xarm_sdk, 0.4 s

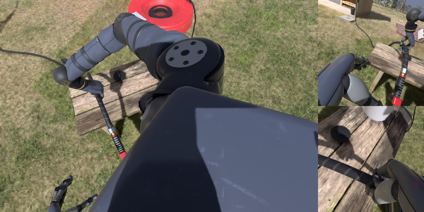R 532 -319 553, 27 14 -95, -64 -71 -29, 0, tips 16 44 122, 20 53 124, 5 41 122, -12 46 121, -29 57 110. L 317 70 622, -10 -80 -59, -99 15 -4, 96, tips 15 12 123, 21 -106 124, 4 -106 125, -13 -107 122, -28 -104 102. Head -71 63. Camera 72 -61 1182, 15 -43 -89, -94 -33 0
right.set_servo_cartesian([531.7, -318.7, 553.1, -163.1, -5.8, -43.6])
right.set_gripper_position(0)
right.move_thumb(16.1, 43.9, 122.5)
right.move_index(20.5, 53.2, 123.5)
right.move_middle(4.6, 41.1, 121.6)
right.move_ring(-12.4, 46.5, 121.1)
right.move_little(-29.4, 57.3, 109.8)
left.set_servo_cartesian([317.1, 70.5, 621.7, -176.3, -53.5, -101.7])
left.set_gripper_position(850)
left.move_thumb(15.0, 12.0, 123.1)
left.move_index(21.1, -105.6, 124.2)
left.move_middle(4.0, -106.2, 125.3)
left.move_ring(-12.6, -106.9, 121.5)
left.move_little(-28.1, -104.4, 102.2)
head.move(-70.6, 62.8)

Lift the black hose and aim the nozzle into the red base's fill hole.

right.set_servo_cartesian([529.8, -316.3, 581.7, -163.2, -4.9, -43.6])
right.move_thumb(21.7, 84.2, 95.8)
right.move_index(19.4, 30.9, 113.2)
right.move_middle(5.0, 35.0, 117.6)
right.move_ring(-12.5, 46.4, 121.2)
right.move_little(-27.3, 53.0, 108.6)
left.set_servo_cartesian([315.7, 71.0, 646.5, -176.2, -53.5, -101.7])
